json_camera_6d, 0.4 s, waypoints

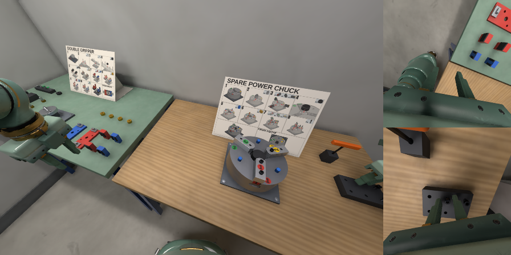R 653 203 481, 0 69 72, 100 0 -1, 26. L -373 92 385, 0 69 72, 18 -71 68, 42. Base. Camera 538, 0 -69 -72
{"right": {"position": [0.653, 0.203, 0.481], "rotation": [0.009, -0.723, 0.691, 1.000, 0.004, -0.009], "gripper": 0.026}, "left": {"position": [-0.373, 0.092, 0.385], "rotation": [-0.984, -0.126, 0.126, 0.178, -0.708, 0.683], "gripper": 0.042}, "base": [0.000, 0.000, 0.000]}

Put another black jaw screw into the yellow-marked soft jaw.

{"right": {"position": [0.653, 0.203, 0.480], "rotation": [0.025, -0.719, 0.694, 1.000, 0.015, -0.021], "gripper": 0.000}, "left": {"position": [-0.373, 0.092, 0.385], "rotation": [-0.984, -0.126, 0.126, 0.178, -0.708, 0.683], "gripper": 0.042}, "base": [0.000, 0.000, 0.000]}
